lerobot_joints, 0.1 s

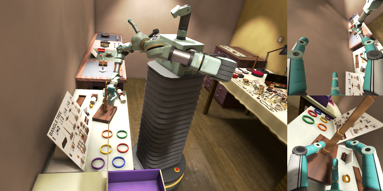R joints 54 57 -117 90 -110 -45 -84, 457 -214 118, 57 78 -26, 82 -56 9, 60, tips 0 -38 146, 33 19 146, -33 19 146. L joints 120 61 -106 106 -9 55 154, 445 119 669, 1 -100 -7, -92 2 -40, 142, tips 0 82 147, 71 -41 147, -71 -41 147. Torso joints 479. Base. Camera 852 984 890, -45 -74 -49, -88 46 11
{"right_j1.pos": 53.9, "right_j2.pos": 57.0, "right_j3.pos": -116.6, "right_j4.pos": 89.9, "right_j5.pos": -109.7, "right_j6.pos": -45.1, "right_j7.pos": -84.4, "right_grip.pos": 42, "right_thumb_x.pos": 0.0, "right_thumb_y.pos": -38.3, "right_thumb_z.pos": 146.3, "right_index_x.pos": 33.3, "right_index_y.pos": 19.0, "right_index_z.pos": 146.4, "right_middle_x.pos": -32.6, "right_middle_y.pos": 18.9, "right_middle_z.pos": 146.4, "left_j1.pos": 120.3, "left_j2.pos": 61.4, "left_j3.pos": -106.4, "left_j4.pos": 106.0, "left_j5.pos": -9.3, "left_j6.pos": 54.7, "left_j7.pos": 154.1, "left_grip.pos": 100, "left_thumb_x.pos": 0.0, "left_thumb_y.pos": 82.0, "left_thumb_z.pos": 146.6, "left_index_x.pos": 71.1, "left_index_y.pos": -41.1, "left_index_z.pos": 146.5, "left_middle_x.pos": -71.1, "left_middle_y.pos": -41.0, "left_middle_z.pos": 146.5, "t1.pos": 479.5, "forward.pos": 0.0, "left.pos": 0.0, "turn_left.pos": 0.0}

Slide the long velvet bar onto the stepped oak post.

{"right_j1.pos": 53.1, "right_j2.pos": 61.7, "right_j3.pos": -115.9, "right_j4.pos": 95.6, "right_j5.pos": -104.9, "right_j6.pos": -41.4, "right_j7.pos": -82.6, "right_grip.pos": 50, "right_thumb_x.pos": 0.0, "right_thumb_y.pos": -47.3, "right_thumb_z.pos": 146.3, "right_index_x.pos": 40.8, "right_index_y.pos": 23.5, "right_index_z.pos": 146.4, "right_middle_x.pos": -41.1, "right_middle_y.pos": 23.4, "right_middle_z.pos": 146.4, "left_j1.pos": 120.3, "left_j2.pos": 61.4, "left_j3.pos": -106.4, "left_j4.pos": 105.9, "left_j5.pos": -9.4, "left_j6.pos": 54.7, "left_j7.pos": 154.1, "left_grip.pos": 100, "left_thumb_x.pos": 0.0, "left_thumb_y.pos": 82.0, "left_thumb_z.pos": 146.6, "left_index_x.pos": 71.1, "left_index_y.pos": -41.1, "left_index_z.pos": 146.5, "left_middle_x.pos": -71.1, "left_middle_y.pos": -41.0, "left_middle_z.pos": 146.5, "t1.pos": 479.5, "forward.pos": 0.0, "left.pos": 0.0, "turn_left.pos": 0.0}
